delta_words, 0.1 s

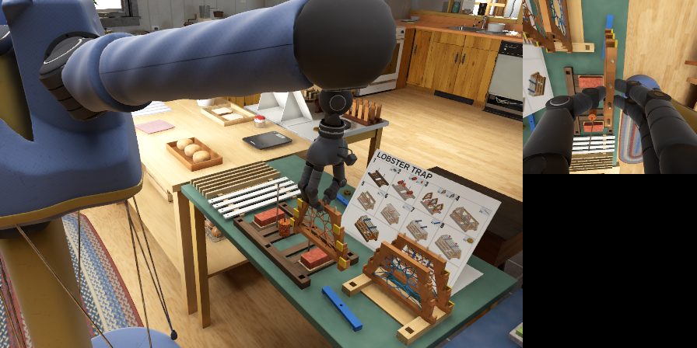R 160 521 881, -5 100 -5, -85 -7 -52, 8, tips 0 -16 176, 15 14 178, -15 14 178. Camera 1575, 1 45 89, 100 -1 0

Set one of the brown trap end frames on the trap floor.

R left 38 up 27 away 44 cw 12 tipleft 1 close 8t500524488i500480491m500482492
